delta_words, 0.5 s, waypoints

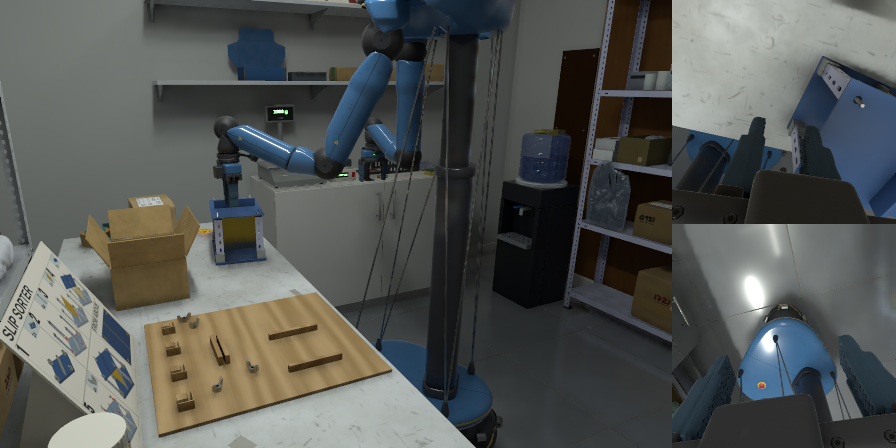R 159 385 2028, 0 100 0, 94 0 35, 94. L -325 344 1423, 0 100 1, -49 -1 87, 34. Base. Camera 573, 0 28 96, 100 0 0

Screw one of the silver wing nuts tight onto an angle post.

R right 0 L right 29 down 17 near 190 tipnear 1 ccw 13 B500500500
